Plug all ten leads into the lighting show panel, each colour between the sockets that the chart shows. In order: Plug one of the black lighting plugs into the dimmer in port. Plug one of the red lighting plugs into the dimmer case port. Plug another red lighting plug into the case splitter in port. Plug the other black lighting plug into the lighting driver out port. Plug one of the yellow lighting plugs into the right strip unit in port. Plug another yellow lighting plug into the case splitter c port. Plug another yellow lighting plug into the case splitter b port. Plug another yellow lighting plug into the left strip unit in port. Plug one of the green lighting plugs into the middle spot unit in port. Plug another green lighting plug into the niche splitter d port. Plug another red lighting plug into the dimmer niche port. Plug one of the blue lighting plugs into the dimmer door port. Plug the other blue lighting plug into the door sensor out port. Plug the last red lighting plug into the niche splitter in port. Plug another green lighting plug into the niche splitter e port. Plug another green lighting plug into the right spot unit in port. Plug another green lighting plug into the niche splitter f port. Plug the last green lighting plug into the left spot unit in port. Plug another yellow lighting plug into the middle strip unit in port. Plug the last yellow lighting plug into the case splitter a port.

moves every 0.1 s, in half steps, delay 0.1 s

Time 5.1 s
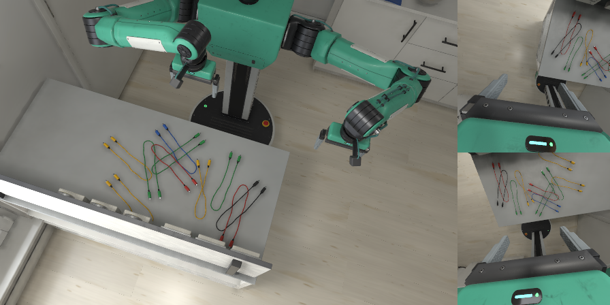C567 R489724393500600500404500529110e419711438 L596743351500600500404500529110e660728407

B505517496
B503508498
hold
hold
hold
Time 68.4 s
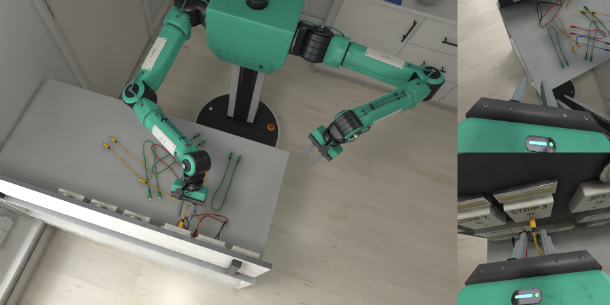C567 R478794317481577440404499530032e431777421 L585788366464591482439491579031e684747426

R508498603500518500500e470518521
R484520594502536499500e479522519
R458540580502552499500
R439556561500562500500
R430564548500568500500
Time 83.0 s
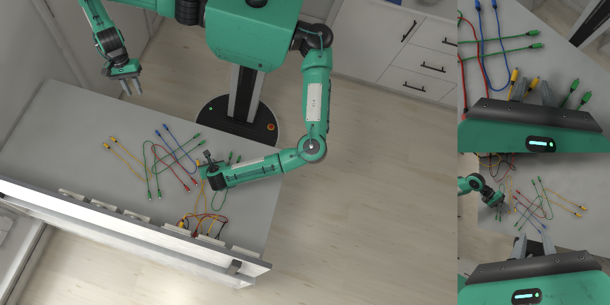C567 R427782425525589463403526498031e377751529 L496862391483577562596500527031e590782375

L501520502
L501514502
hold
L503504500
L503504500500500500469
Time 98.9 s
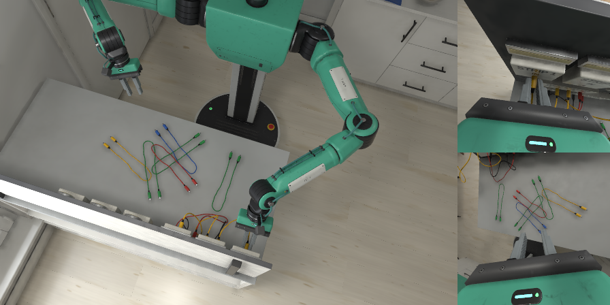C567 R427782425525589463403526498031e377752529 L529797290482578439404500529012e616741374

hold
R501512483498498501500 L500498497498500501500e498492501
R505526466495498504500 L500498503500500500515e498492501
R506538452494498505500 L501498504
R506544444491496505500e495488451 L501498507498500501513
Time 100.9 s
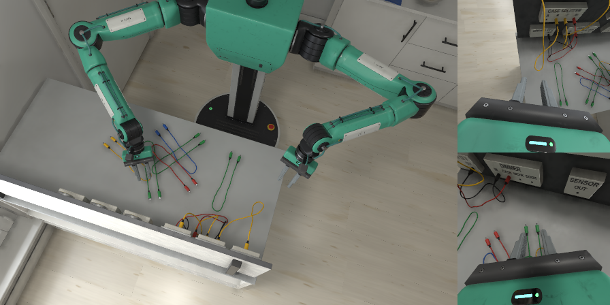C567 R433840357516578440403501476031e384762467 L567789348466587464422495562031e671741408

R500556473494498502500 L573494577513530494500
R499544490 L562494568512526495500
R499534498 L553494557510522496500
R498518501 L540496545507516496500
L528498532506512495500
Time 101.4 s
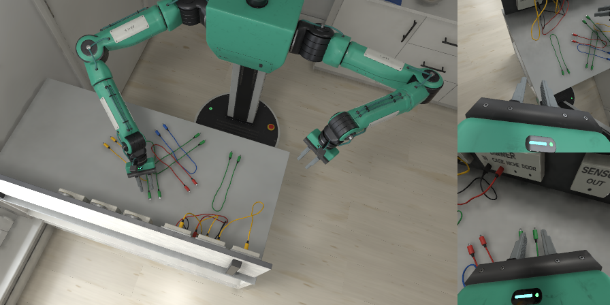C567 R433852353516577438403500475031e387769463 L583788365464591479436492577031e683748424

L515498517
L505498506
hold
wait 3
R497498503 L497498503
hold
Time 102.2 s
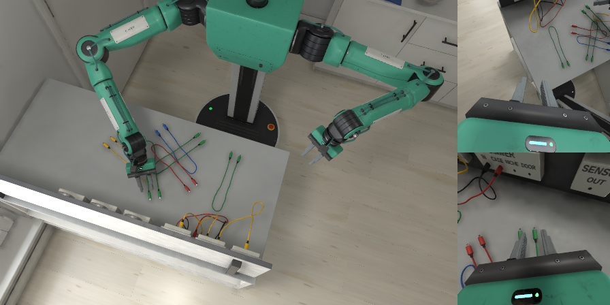C567 R433852353516577438403500475031e387769463 L585788367464592482438492578031e684748426

hold
hold
R503508497
R506520495
R506532492499502498500 L500498503
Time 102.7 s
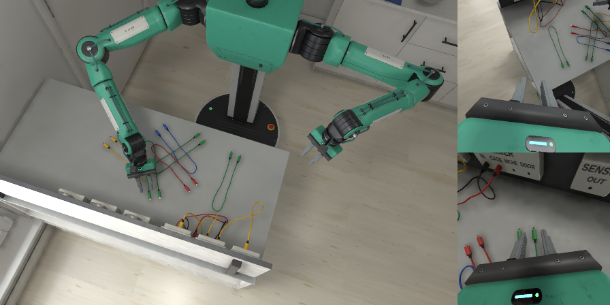C567 R433854352516577438403500475031e388770462 L585788367464592482438492578031e683748426

R505536490e514520482
R505538496e514518482
R500530500
R501524504
R500516503
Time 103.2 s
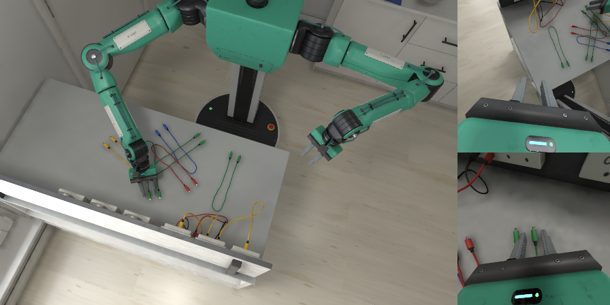C567 R434862351516576437403500476031e390775459 L585788367464592482438492578031e683748426

R500508503
hold
R500502503500500500469
hold
hold
R505502503502500499500
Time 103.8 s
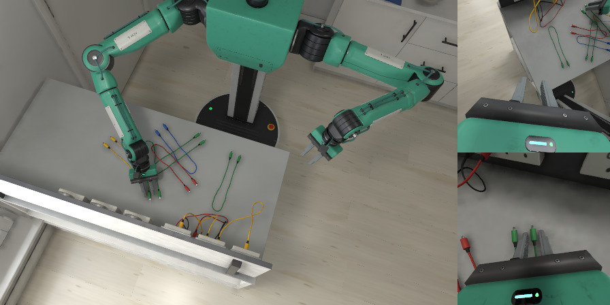C567 R433864351515576437403500476012e391776459 L585788367464592482438492578031e683748425

hold
hold
hold
hold
R500482503
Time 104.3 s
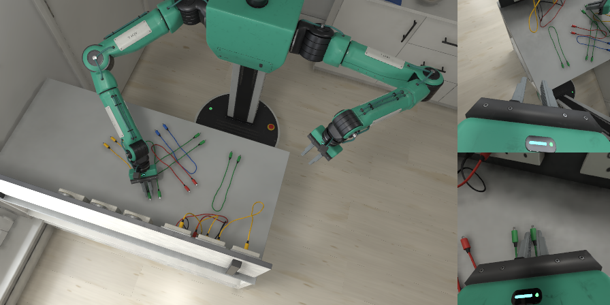C567 R434864351515576437403500476011e391776459 L585788367464592482438492578031e683748426

R495462507500502500500
R483444515500506500500
R474436525500510500500
R459430536500514500500
R449426542500516500500e470460553
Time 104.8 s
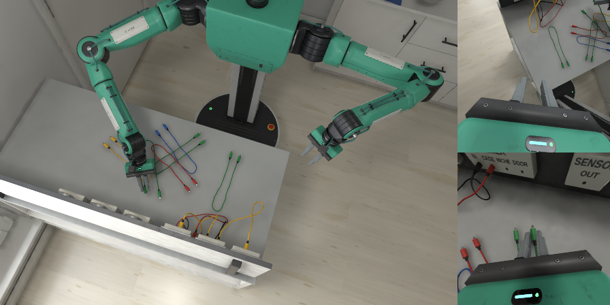C567 R430852355512577437402500482011e387771464 L585788367464592482438492578031e684748426

R445426546500518500500e471458558
R445428546500520500500
R448422541500522500500
R456416531500522500500
R471410512500522500500
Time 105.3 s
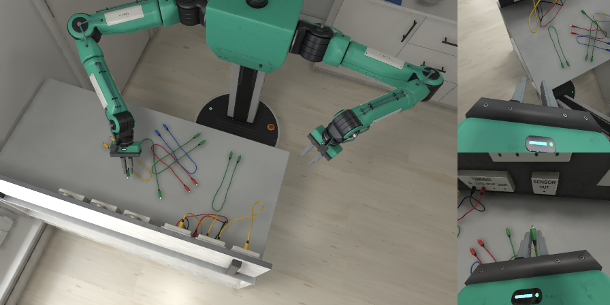C567 R414829366499576435400500503011e378760483 L585788367465592482438492578031e683748426

R486406491500520500500e499464496
R508410466501516502500
R527422449501514502500
R534430436500512500500
R531436430500512500500
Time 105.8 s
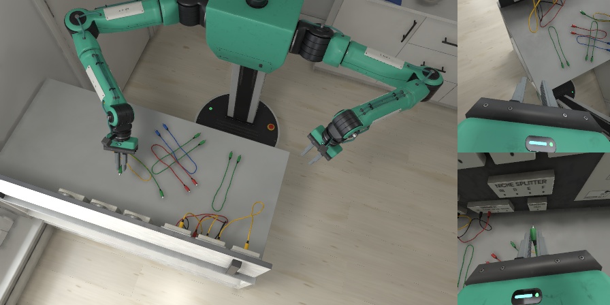C567 R417807356489577437402500518011e381753474 L585788367465592482438492578031e683749425

R523446426498510501500
R510458424498510501500e538484422
R499474432498510501500e534488436
R492486440498510501500e532490445
R487496455500508500500
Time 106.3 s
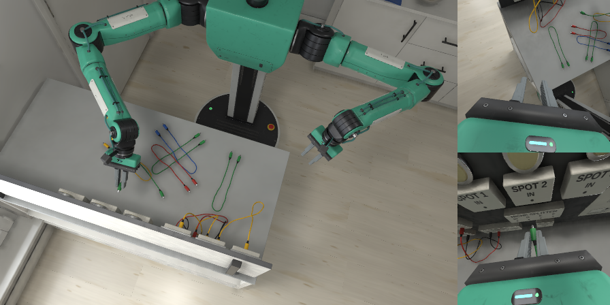C567 R419798337482576438404500527011e390748456 L585788367464592482438492578031e683748426

R489496470499506498500
R494496487
hold
hold
R500498503
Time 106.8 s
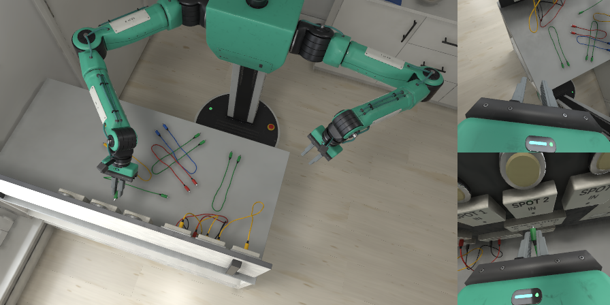C567 R418797333481576438404501530011e392749453 L585788367464592482438492578031e683748426

hold
hold
hold
hold
hold
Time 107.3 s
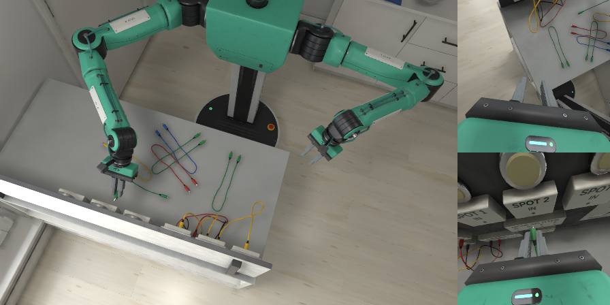C567 R418797333481576438404500529011e392749452 L585788367464592482438492578031e683748426

hold
hold
hold
hold
hold
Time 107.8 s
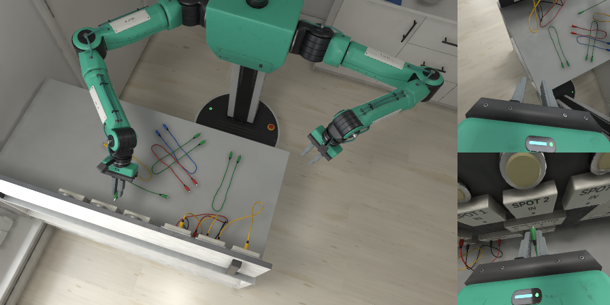C567 R418797333481576438404500529011e392749452 L585788367464592482438492578031e683748426

hold
hold
hold
hold
hold
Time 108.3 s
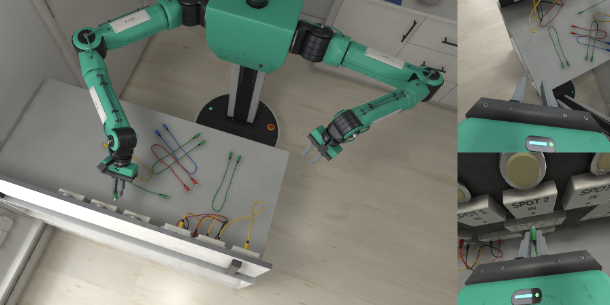C567 R418797333481576438404500529011e392749452 L585788367464592482438492578031e683748426

hold
hold
R490490495
R482482489
R485484486
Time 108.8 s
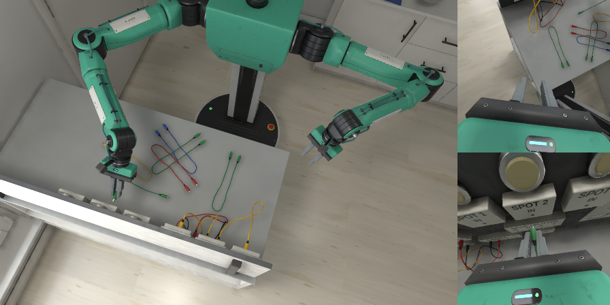C567 R416796331481576438404501530011e392748452 L585788367464592482438492578031e683748426

R491492487
R494498487
R494498487
R495498488
R496498490
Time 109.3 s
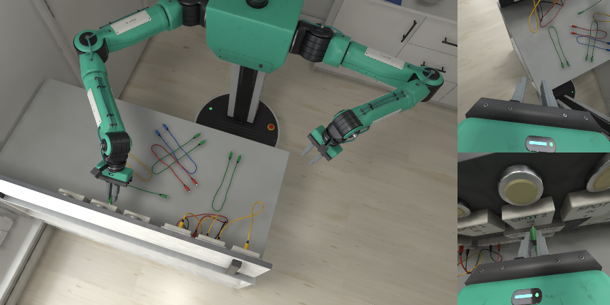C567 R414795327481576438404501529011e394749450 L585788367464592482438492578031e683748426

R495498488
R494498487
R494498487498500501500
hold
R496498493
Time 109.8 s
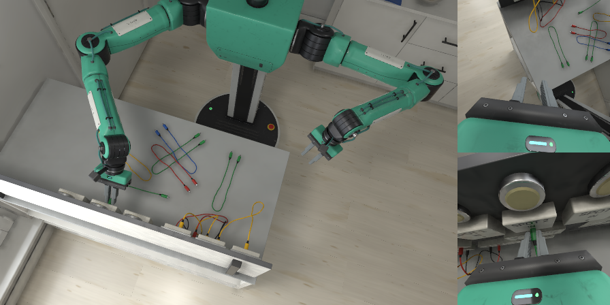C567 R414795325481577439404500529011e396749447 L585788367464592482438492578031e683748425

hold
hold
hold
R497498500
R498498504500500500515
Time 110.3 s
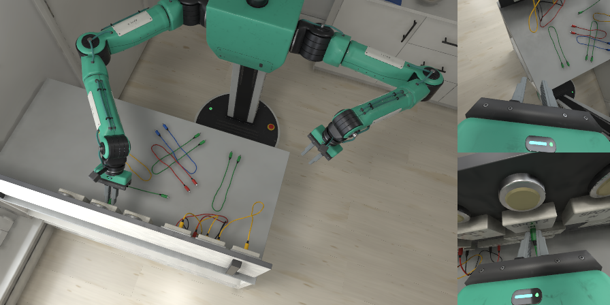C567 R414795325481577439404500529011e396749447 L585788367464592482438492578031e683748425

hold
R501498504
hold
R501496510
R506494524
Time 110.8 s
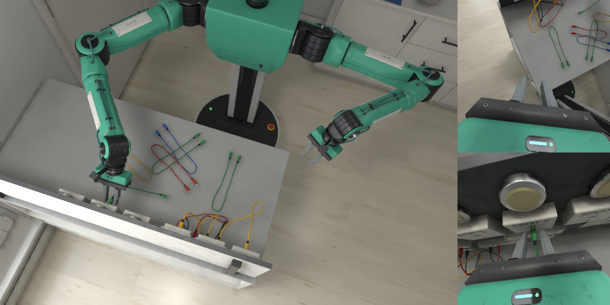C567 R414795325481577439404500529026e395749447 L585788367464592482438492578031e684748426

R511492543500500500503e483490526
R516488563e475488538
R522484579500498500500e470492548
R531490593500494500500e468496555
R538500600500490500500e468500560
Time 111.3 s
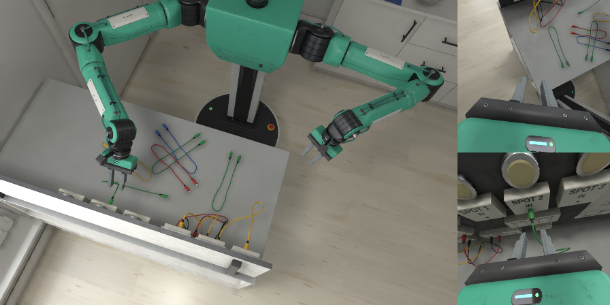C567 R418793340482577439404500528029e390747456 L585788367464592482438491578031e684748426

R544524589502478499500e471512558
R548552575502464499503e474524555
R550578554502452499500e482534540
R549594534502446499500e490540525
R548600521499442498500e495540512
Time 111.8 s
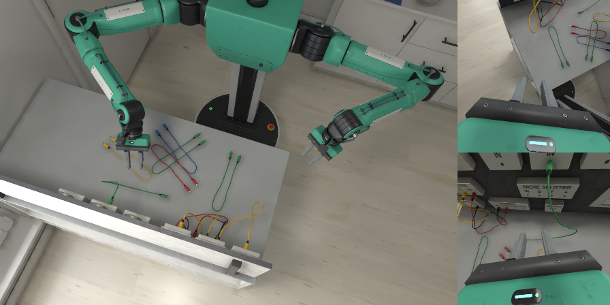C567 R432808360504577437400500493032e381753473 L585788367464592482438492578031e683748426

R547600517499442498500e500534500
R548598519499442498500
R548598521499442498500
R548598524500442500500
R545594521500442500500
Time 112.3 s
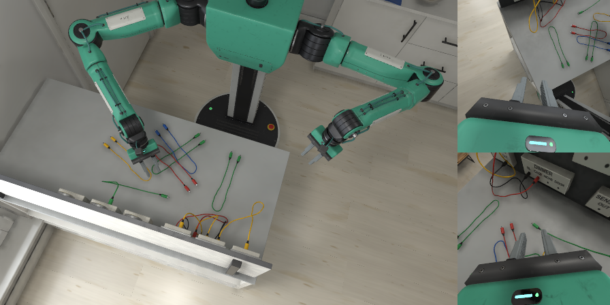C567 R445835365537577448418500443032e382763471 L585788367465592482438492578031e683748425

R538590501499448498500
R524578476499456498500
R506552455498472501500
R492526446498488501500e534530451
R486508451e527516461
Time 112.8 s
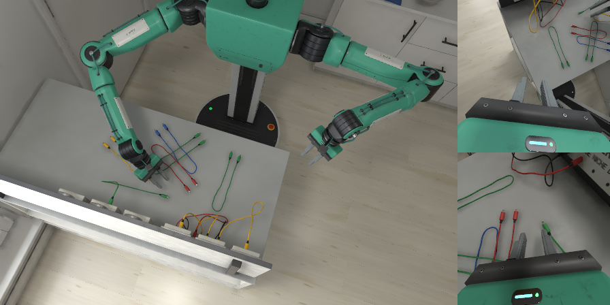C567 R450853357552577462441500419032e390777460 L585788366465592482438492578031e683748425

R488504465e520512472
R493502483
hold
hold
hold
R500502500500508500497
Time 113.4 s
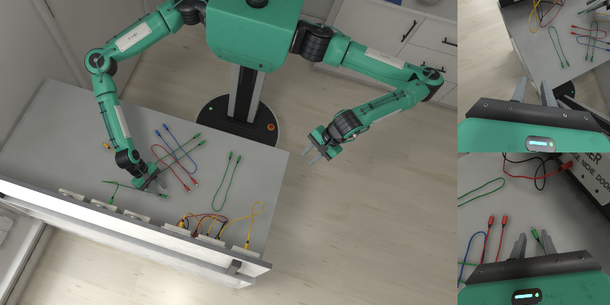C567 R448854352552577462441500419032e393779456 L585788367464592482438492578031e683748426

R502506499500514500497
R502516496499520498500
R502524496499522498500
R502532499500516500500
R502532499
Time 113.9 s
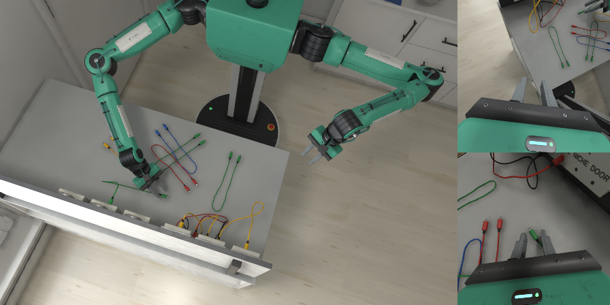C567 R448858351546576455430500429029e393779456 L585788367464592482438492578031e683748426

R501528502
R500518503
R497510503e505502496
R500502503
R500502503500500500471
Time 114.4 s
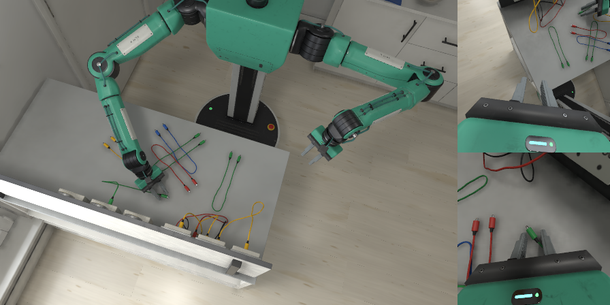C567 R448864351545576454429500430029e395781455 L585788367464592482438492578031e683748426

hold
hold
hold
hold
hold
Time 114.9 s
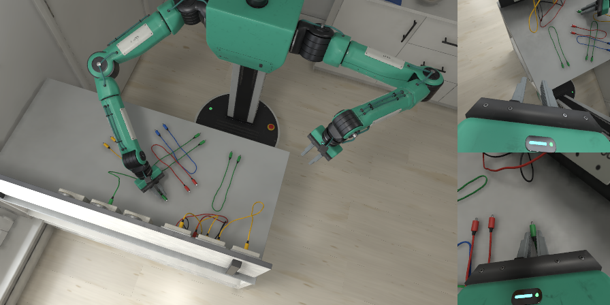C567 R448864350545576454429500430012e395781455 L585788367464592482438492578031e683748426

hold
hold
hold
hold
hold
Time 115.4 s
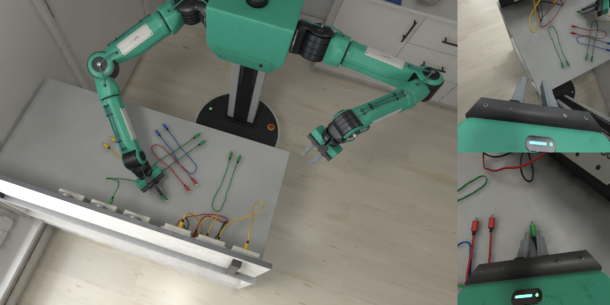C567 R448864350545576454429500430012e395781455 L585788367464592482438492578031e683748426

hold
R503482503500502500500
R503460503500506500500
R500438500500518500500
R501432502500530500500
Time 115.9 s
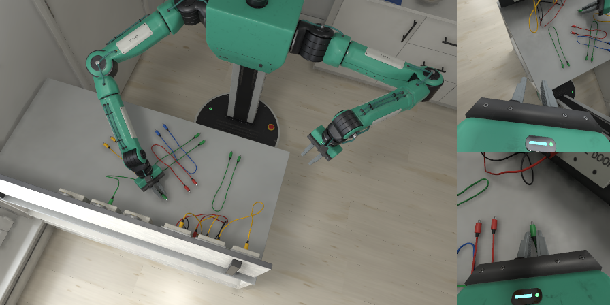C567 R448859350543576452426500433012e392775455 L585788367465592482438492578031e683748426

R503434500500538500500e490438495
R504446502502540499500e494478502
R503450500502542499500e493510514
R500444497500552500500e498522510
R496430495500560500500e503510497
